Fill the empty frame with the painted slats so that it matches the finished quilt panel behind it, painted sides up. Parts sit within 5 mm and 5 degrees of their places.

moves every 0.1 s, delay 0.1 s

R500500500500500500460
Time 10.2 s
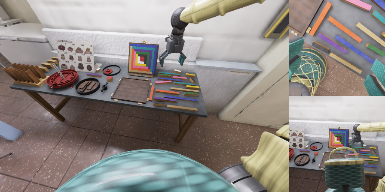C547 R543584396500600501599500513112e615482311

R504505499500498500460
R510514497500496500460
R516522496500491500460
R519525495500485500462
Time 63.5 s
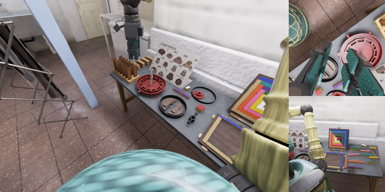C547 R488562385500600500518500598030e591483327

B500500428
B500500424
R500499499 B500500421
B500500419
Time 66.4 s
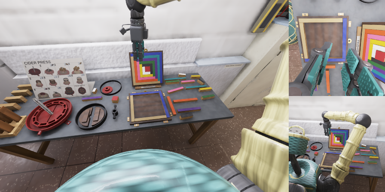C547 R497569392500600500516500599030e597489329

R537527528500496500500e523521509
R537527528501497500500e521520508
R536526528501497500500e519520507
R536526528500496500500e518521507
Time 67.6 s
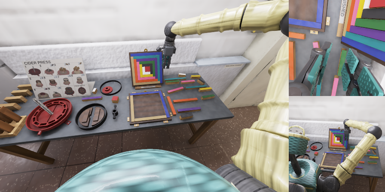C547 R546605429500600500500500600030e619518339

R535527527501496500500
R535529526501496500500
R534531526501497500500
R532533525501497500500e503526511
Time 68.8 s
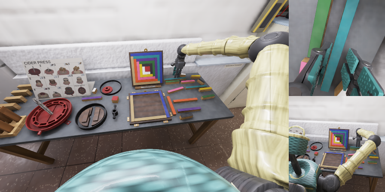C547 R577643452500600501488499599030e621542349

hold
R499501499
R499509499e502507501
R500518498499499500500
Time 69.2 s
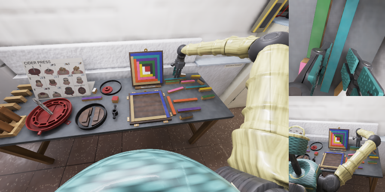C547 R577645452500600501488499599030e621543350

R501521499
R500518500500500500500
R499509500
R499502499
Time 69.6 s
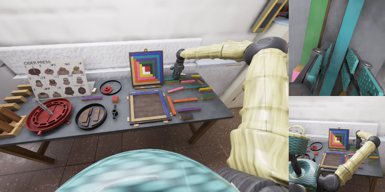C547 R577652452500600500487500599030e620547351

hold
R500499499500500500497
hold
R499499500500500500489
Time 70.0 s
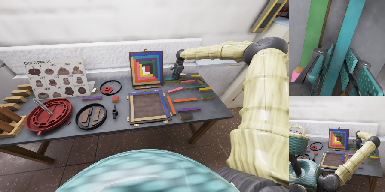C547 R577652452500600500487500599027e620547351

hold
hold
hold
R500498499500500500492
R500487498500502500500
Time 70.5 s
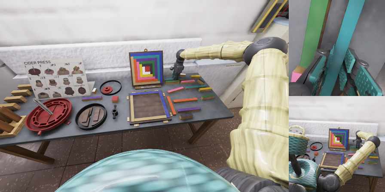C547 R577652452500600500487500599021e620546351

R501474494500505500500
R504466482500511500500e516478483
R508467467500516499500e526475474
R511477457500517499500e531477469
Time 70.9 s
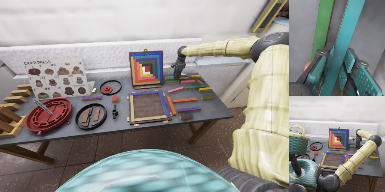C547 R578641446500600501499499600021e627538343

R510487457499518500500
R502495485499518500500
R495499514499518500500
R495501510499518499500
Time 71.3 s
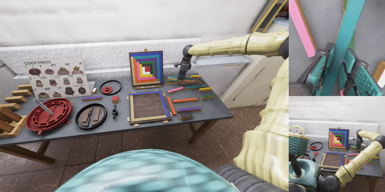C547 R580636436500600501526499597021e630533339

R500500487500518499500
R501497463501518500500e517488481
R495498452500518500500e520486476
R484500451499517499500e513484480
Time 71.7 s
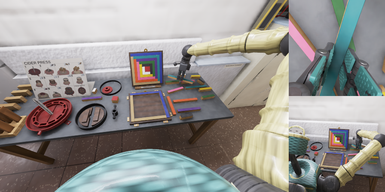C547 R580637428501600501551499586021e635527333

R476500453499517499500e505483486
R469499457499518500500e497482492
R464499461499518500500e491482497
R461499463498518500500e485482502
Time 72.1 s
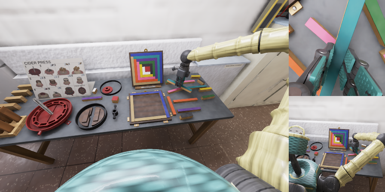C547 R569637408501600500573499569021e635520328

R459499465499517500500e482482504
R459499466499517500500
R458500466499518500500
R457501466499518500500e473481508
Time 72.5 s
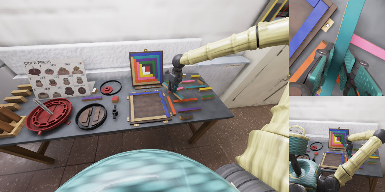C547 R552637393501600499588499547021e625510331

R458501466499517500500e473483508
R460504467499517501500e469484509
R463509470499517501500e467486510
R474514479500512501500e474494511
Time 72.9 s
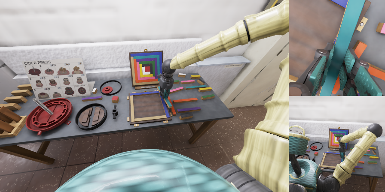C547 R534639379501600498598500522021e611503335

R486516489500507500500e484501510
R495510496e492504507
Re499502502
hold
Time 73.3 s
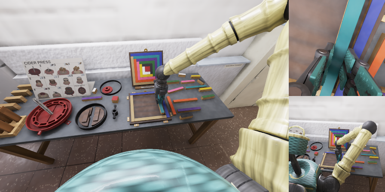C547 R529644374501600497599500513021e606503337

hold
R500506500500500501500
R499511501
R499509502
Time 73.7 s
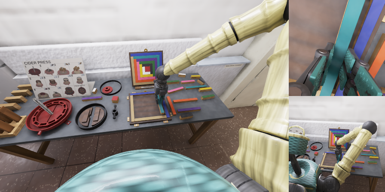C547 R529645374500600497599501513021e606505339

R499503503501500500500
R500501501
R500503500502500500500
R500507499503500500500
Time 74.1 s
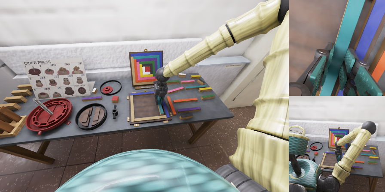C547 R529647375500600498599501513021e605505339

R499509498
R500507498501500500500
R500504500500500500510
R500501500500500500504
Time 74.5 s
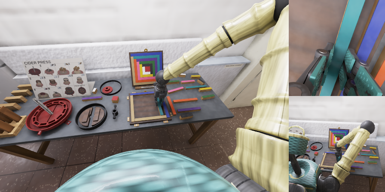C547 R529650374499600501599500513021e602505340

hold
hold
R500499499500500499500
R499497500501500493500
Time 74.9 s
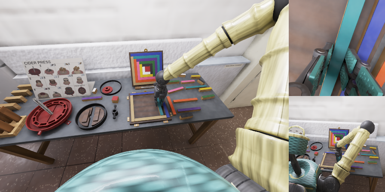C547 R529651374500600501599500513025e602504340

R499494500502500487500e459482504
R504495501502500489500e474487501
R513498501
R515500501
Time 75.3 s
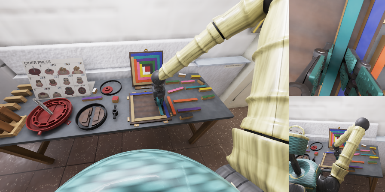C547 R531649375513599503598486512025e593500341

R508500501
hold
hold
hold
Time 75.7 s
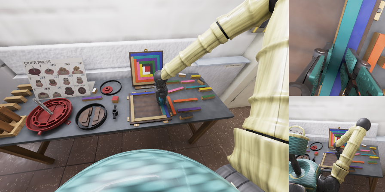C547 R533649375513599503598487512025e594499340

R499499500500500500505
R498496500
R501486501
R506476503500499500500e516491486
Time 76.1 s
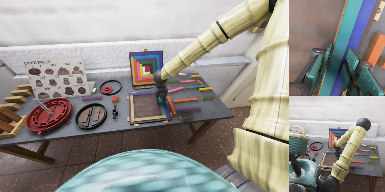C547 R533648375513599503598487512030e595498339

R517473508500494501500e530494481
R527477514500488501500e539500480
R532483519500484501500e542507482
R534490520499482501500e541512485
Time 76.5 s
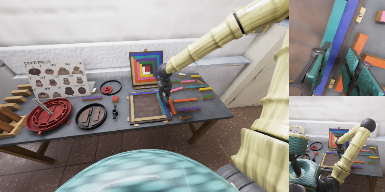C547 R541637380511599505596488524030e610498330

R534495520499481501500e538515487
R534498520499482501500e536516487
R535499520500482501500e534518487
R535499520500481501500e533518487
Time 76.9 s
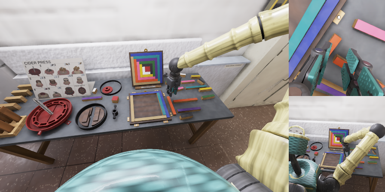C547 R554635387508600505588490547030e623503326

R535500519499481501500e530519489
R535500520499481500500e528520489
R535500520499482500500e526520489
R534500520499482501500
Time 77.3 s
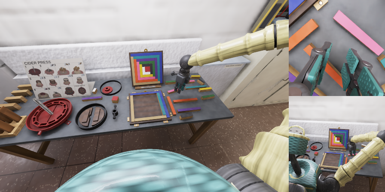C547 R572635397504600506568493573030e640514319

R534500520499481501500
R535500520499481500500
R534499519499481500500e517518493
R534499519499482500500e516519494
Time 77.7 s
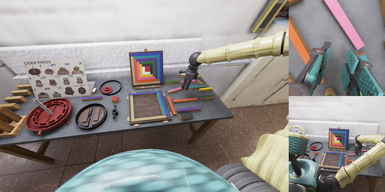C547 R587635406502600505545495589030e648522316

R535500520499482500500e512517496
R535501520499481500500e509515498
R534502519499481500500e507515500
R534504519499481500500e505515503
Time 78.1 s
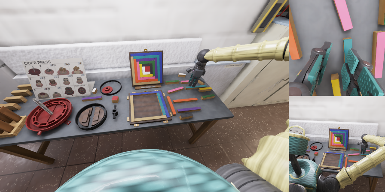C547 R603635414500600503519497598030e652530315

R533508519499482499500e503515505
R529512517499483499500
R518515511500487500500
R508516505500492500500
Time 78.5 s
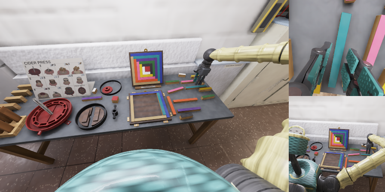C547 R616640422499600500492500600030e653536318

R502510501
R499503500
hold
hold
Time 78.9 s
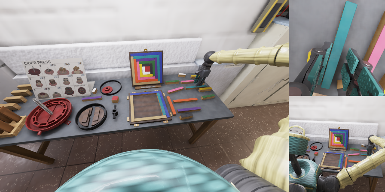C547 R618644423499600500488500599030e653537319

hold
hold
R499509499500500499500
R499519498
R499521499
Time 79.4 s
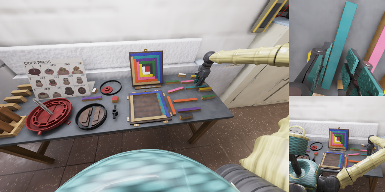C547 R617646423500600500488500599030e652538320

R500516499
R499509499e502507501
Re502504499
hold
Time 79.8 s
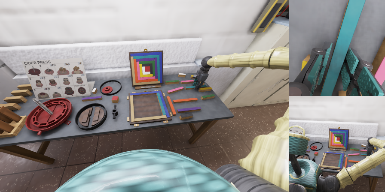C547 R617653422500600500488500599030e652540321

R500499500500500500496
hold
hold
R499499499500500500490
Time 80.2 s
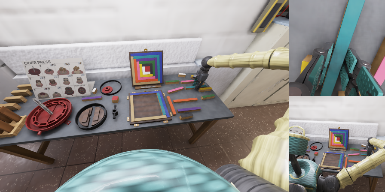C547 R618652422500600500488500599026e652540321

hold
hold
hold
R499497500501500500492
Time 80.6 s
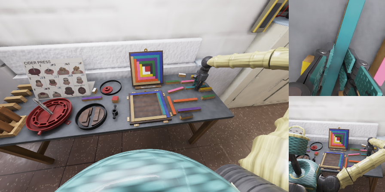C547 R617652422500600500488500599021e652540321

R497486500
R493474498
R479467494
R464469490e495483498
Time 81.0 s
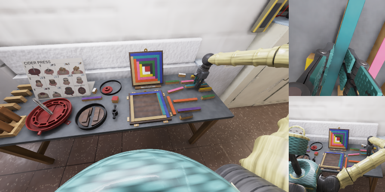C547 R613643421500600501488499599021e652535319

R454478488e491485503
R450488487e487486508
R448495486e485487511
R448497486499500501500e483488513
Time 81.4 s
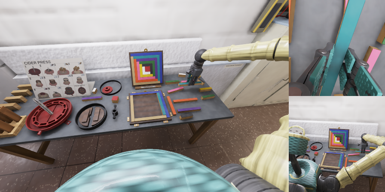C547 R592637416501600501488499599021e647529321

R447498485e481488514
R447499485e480489514
R447500485500499501500e478489515
R447500486e476489516
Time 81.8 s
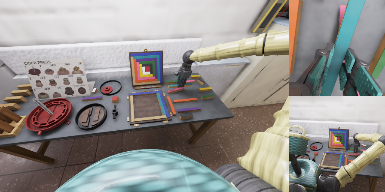C547 R570637409500600501487499599021e638523328

R447499486500500501500e474489517
R447499486e472489517
R448499485e471490517
R448500485e470491517
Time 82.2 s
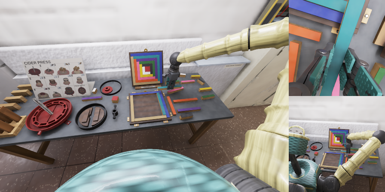C547 R547637403500600501487499599021e625518335

R448500485e467491517
R447500486500500501500e465492517
R447500486e464493517
R448501486e463494516
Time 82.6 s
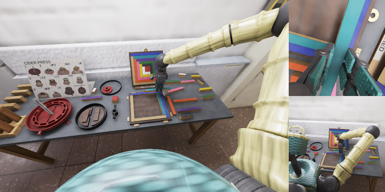C547 R524637397499600501488499599021e610514343

R449504486e461496516
R452508487
R466512490
R481514495
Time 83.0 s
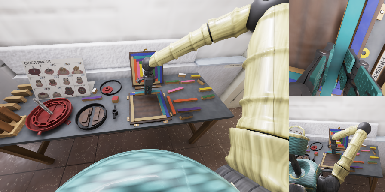C547 R504640392499600501487499599021e593513350

R494509498
R499503499500500501500
hold
hold
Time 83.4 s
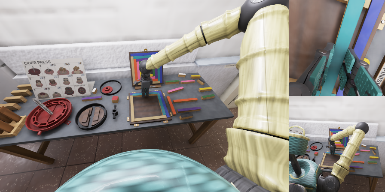C547 R502643391498600501488499599021e591514351

R500503501499500501500
R501506502
R501507502500500501500
R500506500
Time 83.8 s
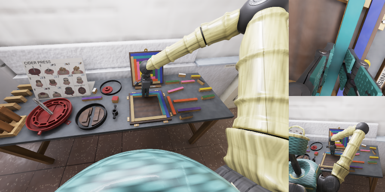C547 R503645392497600500488500599021e592516352

R501504499
R502502500
R502503500
R500505500500500499500e500505503
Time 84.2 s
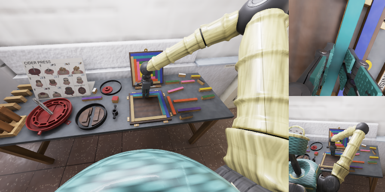C547 R503647392497600500488499599021e592516352

R499509500e496506505
R499511500500500499500e494505505
R499508500
R499503500500500500510
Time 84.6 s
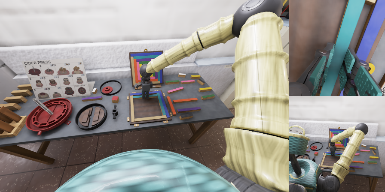C547 R503651392499600500488500599021e589519354

R500502500500500501505
hold
hold
R499498499501500500500
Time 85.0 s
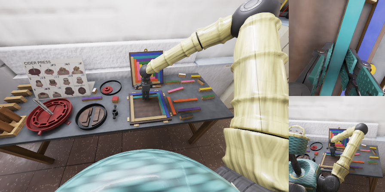C547 R503651392498600500488500599026e590519354

R500495499508500501500
R500493499514500502500
R498493505510500501500
R497497513
